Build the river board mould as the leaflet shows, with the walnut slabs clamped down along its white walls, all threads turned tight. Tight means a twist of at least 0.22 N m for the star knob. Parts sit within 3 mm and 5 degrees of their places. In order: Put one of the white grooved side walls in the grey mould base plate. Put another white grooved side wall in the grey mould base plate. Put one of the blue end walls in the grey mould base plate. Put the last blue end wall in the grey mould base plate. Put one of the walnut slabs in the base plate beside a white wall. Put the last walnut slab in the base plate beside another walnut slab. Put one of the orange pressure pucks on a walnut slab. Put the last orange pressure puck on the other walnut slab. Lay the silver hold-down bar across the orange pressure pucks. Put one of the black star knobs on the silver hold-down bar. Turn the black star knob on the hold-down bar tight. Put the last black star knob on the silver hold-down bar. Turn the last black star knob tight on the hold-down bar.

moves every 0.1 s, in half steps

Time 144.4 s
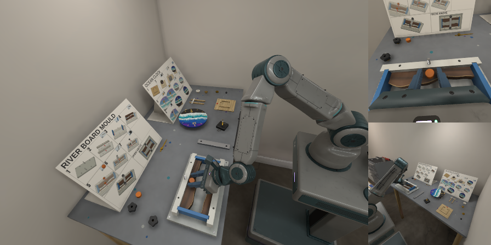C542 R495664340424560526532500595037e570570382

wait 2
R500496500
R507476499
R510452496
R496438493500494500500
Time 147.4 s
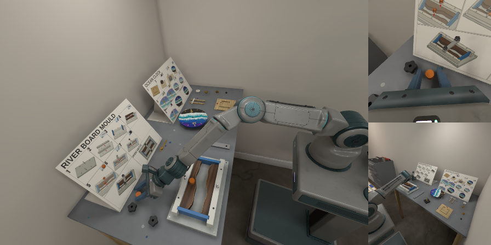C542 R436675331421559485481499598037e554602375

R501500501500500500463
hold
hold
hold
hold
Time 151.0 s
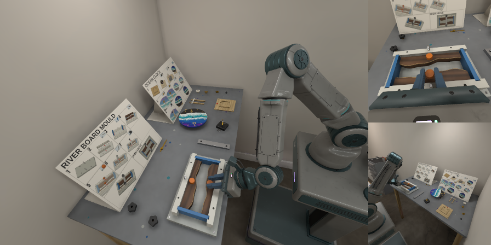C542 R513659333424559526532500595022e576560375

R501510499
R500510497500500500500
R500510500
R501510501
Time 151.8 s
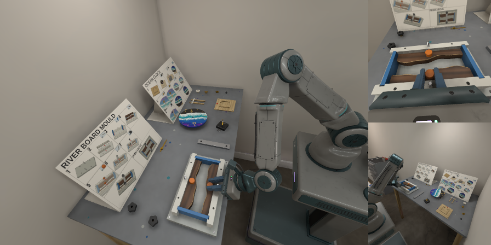C542 R513663333424559526532499595022e573563375

R500510500
R500510500
R500500500
hold
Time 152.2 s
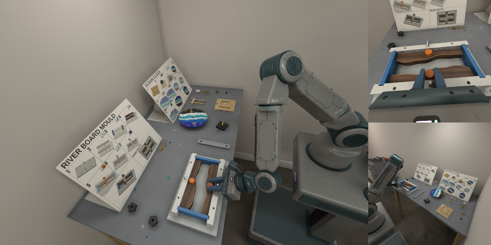C542 R513664333423558527532499595022e573563374

hold
hold
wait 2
R499500501500500500515
hold
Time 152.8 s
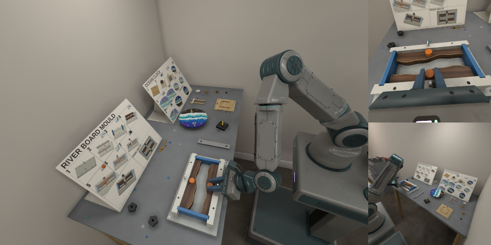C542 R513664333424559527532499595027e573563374

hold
hold
R504488499
R511468497
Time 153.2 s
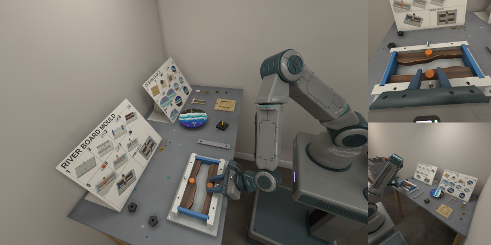C542 R513662333424559527532499595037e574563375

R518452504
R521454524
R524468552499500499515
R524486583
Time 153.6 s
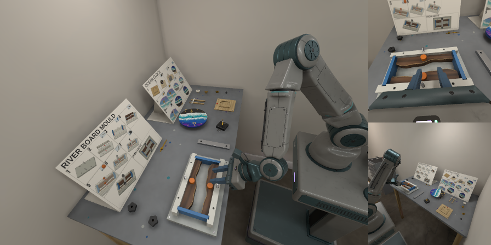C542 R518654340424559526532500595052e583554377

R526500602500500497500
R526506610500500497500e553478561
R526506610
R527506609499500499500
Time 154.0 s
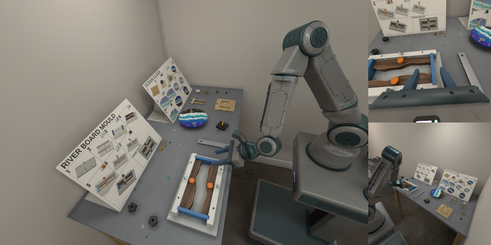C542 R523655362425560526532500595052e594549389

R527506609500500497500
R527504609500500497500
R527504609500500497500
R527506606
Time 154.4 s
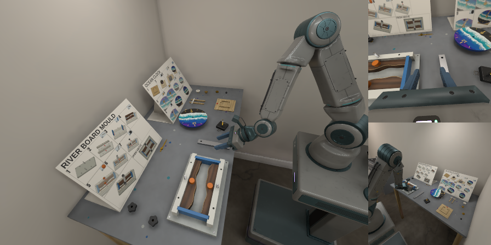C542 R529656384426562525532500595052e606545399

R522510589499500499500
R514520559
R507522532
R501514513
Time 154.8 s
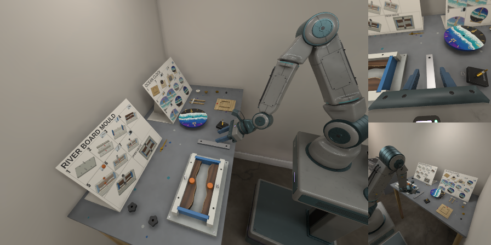C542 R531660395426563525532500595052e612547407

hold
hold
R499520499501500499500
R494540497
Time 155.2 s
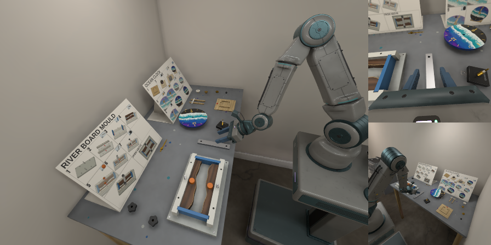C542 R531662395426563525532500595052e610549409

R487546501
R482540504501502499500
R479534507
R475532509
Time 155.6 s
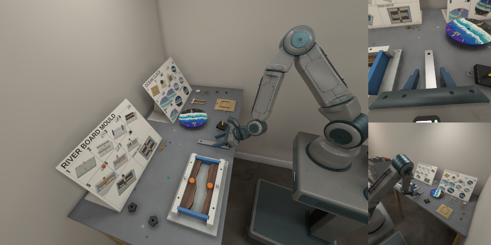C542 R528670396427563526533499595052e602557414

R476528510
R482522507
R489512503
R496504501
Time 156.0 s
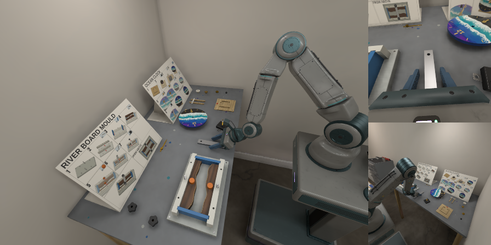C542 R524674397427563526533499595052e598563417

hold
R500500500500500500460
R500500500500500500460
R500500500500500500460
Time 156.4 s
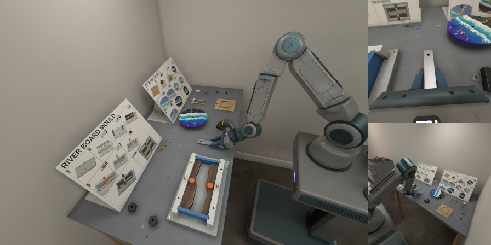C542 R524674397427563526533499595027e598563417

R500500500500500500473
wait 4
R500476500
R501454499
R499438493
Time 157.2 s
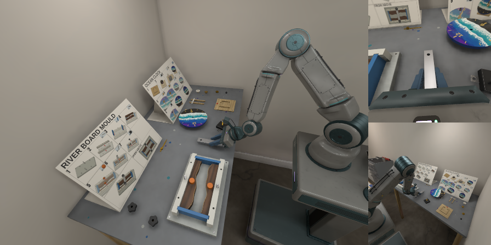C542 R524670397427563526533499595027e601558414

R494434483
R487426468499500501500
R481418448
R476418431
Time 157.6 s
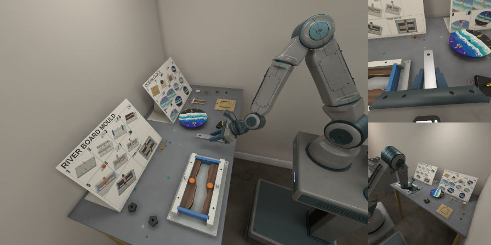C542 R522656391427563526533499594027e608546402

R470424420
R467442408
R464460400
R461482394499498501500
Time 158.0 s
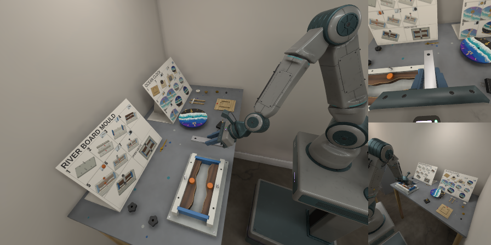C542 R515643373427563526533499594027e608539386

R460494393
R461506394
R461514394
R464524397
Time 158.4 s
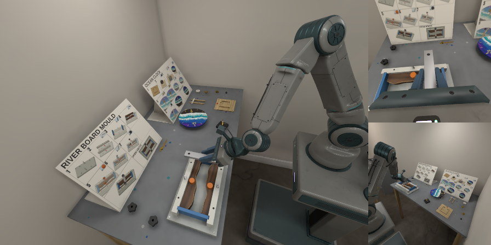C542 R507644351426563525532499595027e595545380

R467532408e422550474
R478538436499500501500
R487538468
R497524489
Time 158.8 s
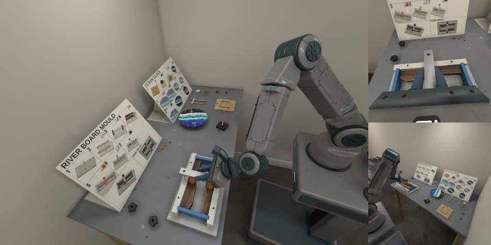C542 R502652337426563525532500595027e582554375

hold
hold
hold
R499500501
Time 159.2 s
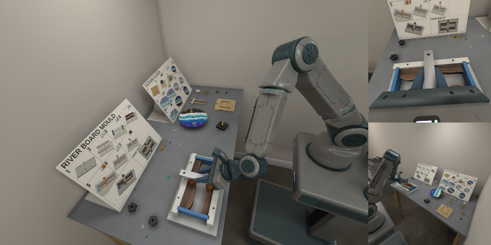C542 R502653337426563525532500595027e581555375

R500504500500500497500
R501508501
R501510501501500499500
R501510501
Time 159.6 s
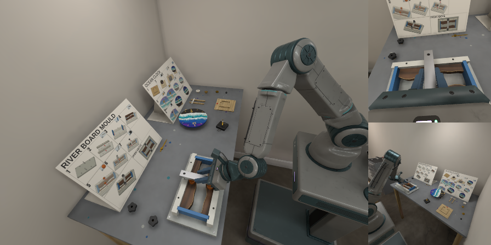C542 R502655337427563525532499595027e580556375

R500510500
R501510501
R501510501
R501510501
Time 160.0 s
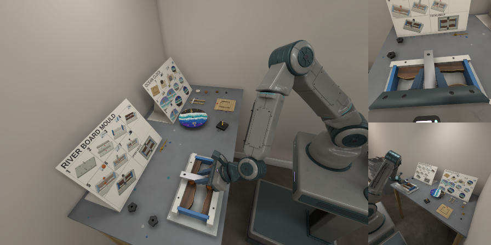C542 R502657337427563526532499595027e579557375

R500512500
R500512500
R500510500
R500510500
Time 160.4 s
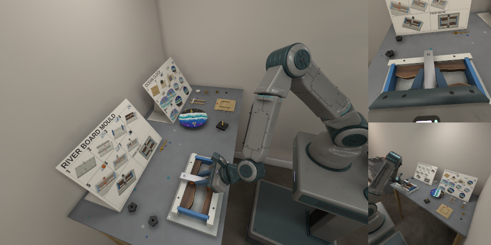C542 R502659337427563526532499595027e577559375

R500510500
R500512500
R500510500
R500510500
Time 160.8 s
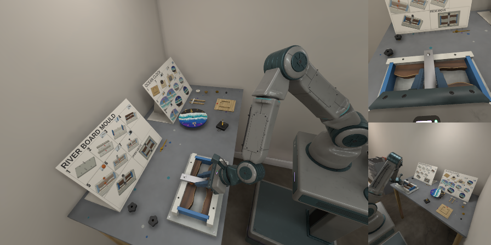C542 R502661337427563526532499595027e576560375

hold
R500500500
hold
hold
hold
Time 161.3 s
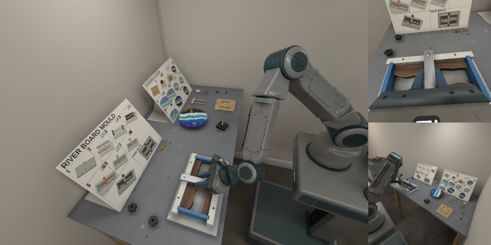C542 R502661337427563526532499595027e576560375

hold
hold
R500500500500500500515
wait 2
R501500501499500499500
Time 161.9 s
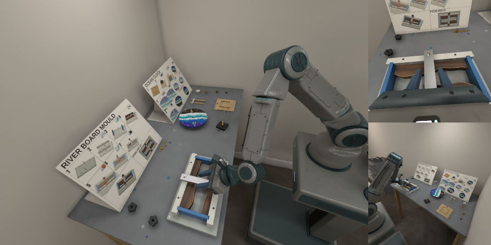C542 R502661337427563526532499595042e576560375

R503498500
R508480494
R515462487500498500514
R514462483500484500500
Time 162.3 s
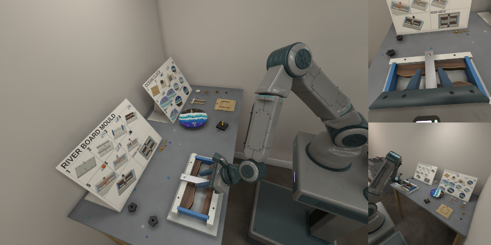C542 R504658336427564525532499595042e578557374

R504480482500466500500
R496494476500450497500
R494498469501440496500
R496498465501436493500
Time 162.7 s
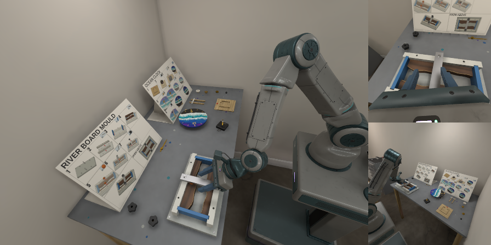C542 R504655331424565502501499600056e584553380

R496500465500434492500
R497502463503434489500
R498504462506436486500
R500504458510438482500
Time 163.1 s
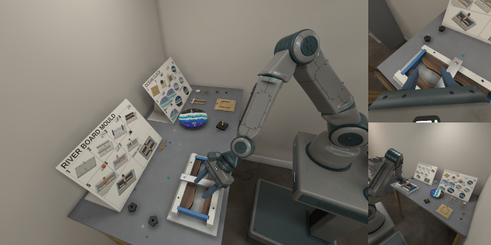C542 R503656324436571471457499590056e587552384

R500502458513442479500
R501498459517448477500e504476377
R503498463521454476500e495494388
R504506473530460470500e487510394
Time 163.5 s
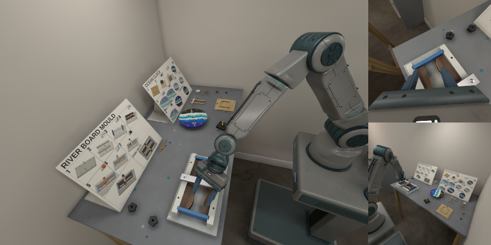C542 R503656315462583460426499568056e587548362

R501506470537462469500
R501508470545470469500
R501506476549480470500
R503502480547488473500
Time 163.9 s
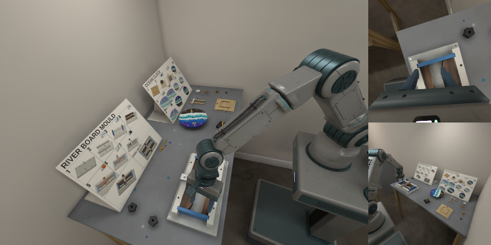C542 R503657310489598481413500550056e583554341

R500502486538494479500
R500502492525498486500
hold
hold
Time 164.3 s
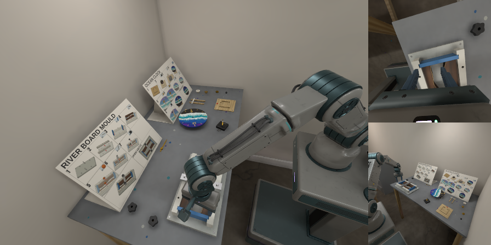C542 R503657308500600500412500547056e580561331

hold
hold
B503500501
B512500505
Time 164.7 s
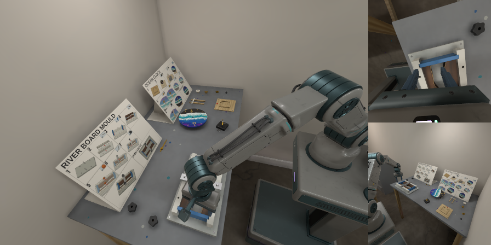C542 R503657308500600500412500547056e580561332

B526500510
B540501516
B551501521
B559501524
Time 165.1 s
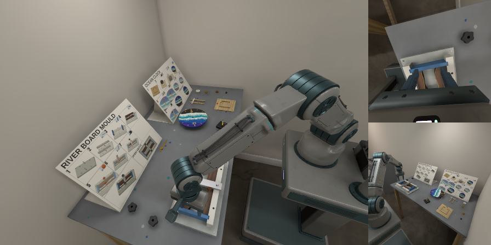C542 R492657308500600500410500544056e567561335

B564501525
B566502526
B564502526
B559502523
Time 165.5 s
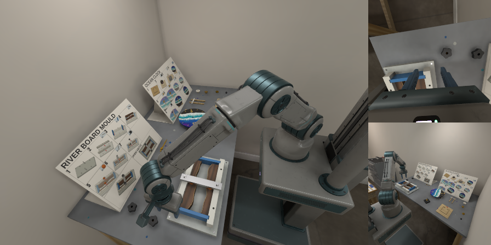C542 R472657306500600500407500537056e545561339

B551501519
B541501515
B528500510
B513500505
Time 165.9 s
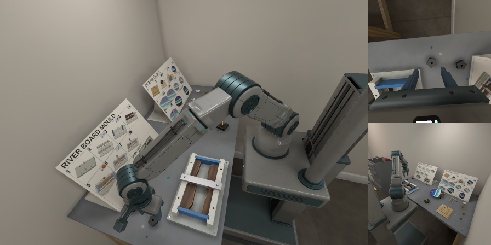C542 R458658305500600500405500532056e530561340

hold
hold
hold
hold
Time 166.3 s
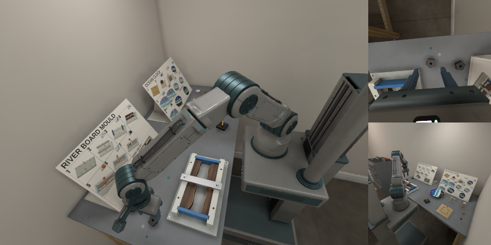C542 R458657304500600500405500532056e529561340

hold
hold
R498526501
R496550505
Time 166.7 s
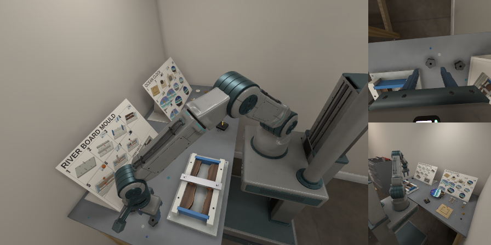C542 R458659305500600500405500532056e529561340

R496566505
R496562505
R500552503
R498538501
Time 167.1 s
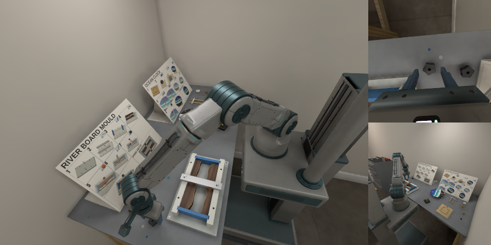C542 R457671306500600500405500532056e525567339

R500522500
hold
hold
R500498500500500500460
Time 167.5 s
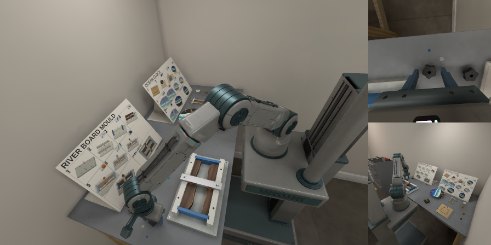C542 R457674305500600500405500532056e524568338

R500500500500500500460
R500500500500500500460
R500500500500500500490
R500500500500500500490
R500500500500500500490
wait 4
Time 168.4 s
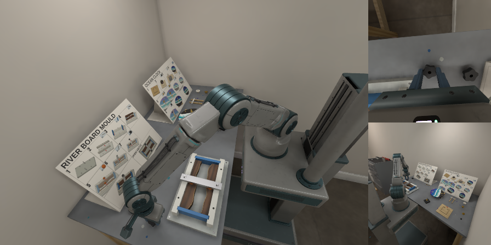C542 R457674305500600500405500532033e524568338

R501478502
R502456503
R510442510
R521448522
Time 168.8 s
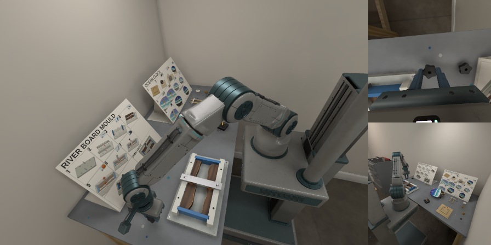C542 R458666307500600500405500532033e527564339

R539456543
R557462565
R568466580
R571466582
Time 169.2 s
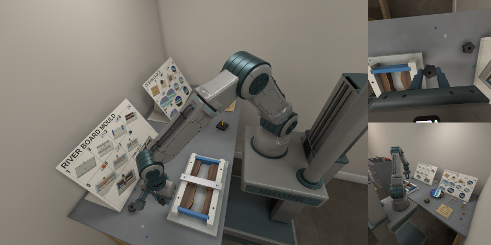C542 R470658320499600500405500532033e536551347

R571466582
R570466580
R569468578
R564472572
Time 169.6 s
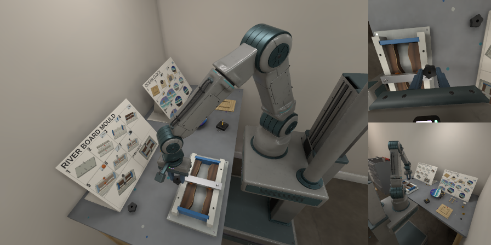C542 R484651336499600500405500532033e549540358

R549492554
R528512532
R509516513
hold
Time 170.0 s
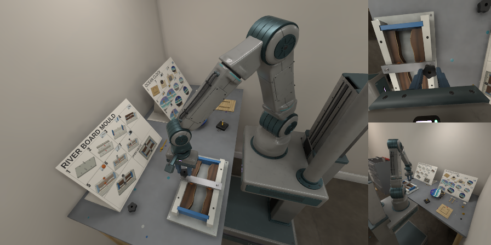C542 R489653342500600500405500532033e554537362

hold
R500500500
hold
R499504498
R497508500502500499500
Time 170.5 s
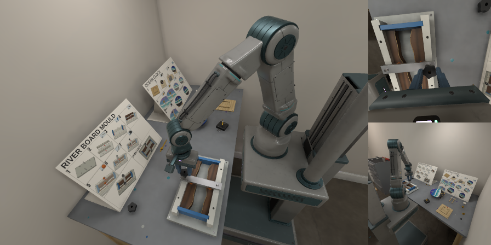C542 R489653342500600500405500532033e554537362

R497510500
R498510501
R500510500
R500510500
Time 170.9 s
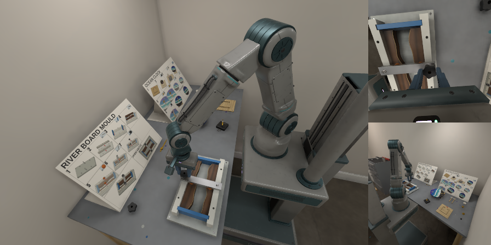C542 R489655342500600501405500532033e552538361

R500510500
R501510502
hold
R500500500
hold
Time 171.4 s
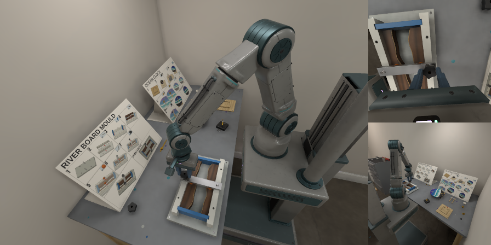C542 R489656342501600501405500532033e551538360

hold
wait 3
R500500500500520500500
R500500500500542500500
R500500500500568500500
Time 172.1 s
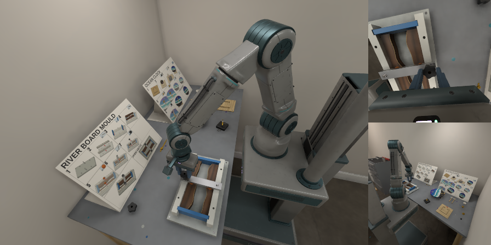C542 R489656342501600501411500545033e552538360

R500500500500582500500
R500500500500576500500
R500500500500558500500
R500500500500532500500
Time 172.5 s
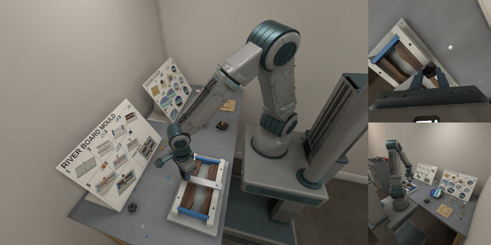C542 R489656342501600500444500583033e553538357

hold
R500500500500502500500
hold
hold
